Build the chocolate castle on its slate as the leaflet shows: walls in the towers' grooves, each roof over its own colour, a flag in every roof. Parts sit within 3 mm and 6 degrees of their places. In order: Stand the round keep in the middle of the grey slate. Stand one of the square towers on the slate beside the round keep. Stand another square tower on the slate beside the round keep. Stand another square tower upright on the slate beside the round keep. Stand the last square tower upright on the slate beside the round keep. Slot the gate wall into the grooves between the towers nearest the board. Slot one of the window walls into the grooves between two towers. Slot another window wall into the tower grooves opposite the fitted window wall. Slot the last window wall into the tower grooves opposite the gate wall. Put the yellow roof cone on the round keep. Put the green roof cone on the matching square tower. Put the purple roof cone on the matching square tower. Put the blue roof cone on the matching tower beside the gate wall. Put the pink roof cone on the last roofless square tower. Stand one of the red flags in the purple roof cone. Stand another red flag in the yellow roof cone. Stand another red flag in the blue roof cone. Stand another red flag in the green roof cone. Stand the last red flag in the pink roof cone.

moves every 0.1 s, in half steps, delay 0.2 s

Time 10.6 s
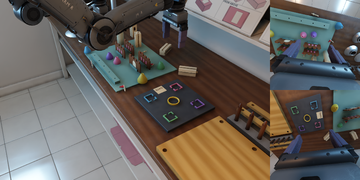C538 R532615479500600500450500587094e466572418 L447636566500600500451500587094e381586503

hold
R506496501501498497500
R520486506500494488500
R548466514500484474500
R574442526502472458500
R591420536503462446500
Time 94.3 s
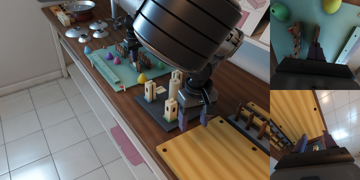C538 R535632378500600500404500471057e512525318 L489669538499600500413500451005e459548586

L525434455500466500500
L539440432500444500500
L548446416500430500500
L554450410500424500500
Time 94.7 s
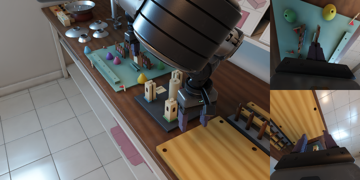C538 R535632378500600500404500471057e512525318 L493656531500600500424500435005e463548586

L555454405501420502500
L557458401501418502500e599538428
L556462399500418500500e613512424
L555466402500420500500e622484420
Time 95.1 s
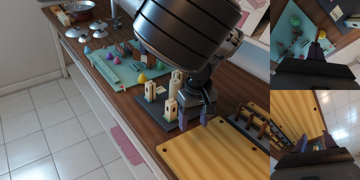C538 R535632378500600500404500471057e512525318 L506645508499600500479500402005e480556574

L552474411501426502500e615468420
L547480419501432502500e597464422
L540490429500446500500e576466429
L534502439500462500500e558470436
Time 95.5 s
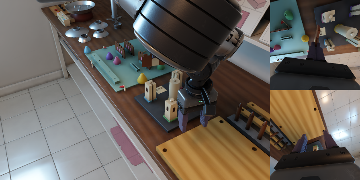C538 R535632378500600500404500471057e512525318 L517639490499600500529500404005e505551557

L523516459500478500500e539478453
L513528480e522488471
L503526493499498498500e508496487
L502514499
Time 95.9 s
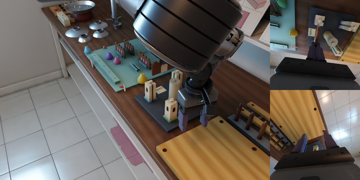C538 R535632378500600500404500471057e512525318 L523642478499600501552501414005e514546546

L500506500500500500500
hold
hold
hold
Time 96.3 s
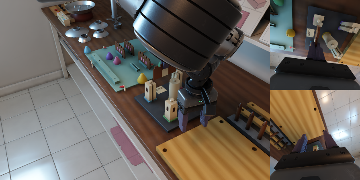C538 R535632378500600500404500471057e512525318 L523644478500600500552501415005e515547545

hold
L500502500
L500504500500498500500
L500510500499498498500
L500514500
L498514501
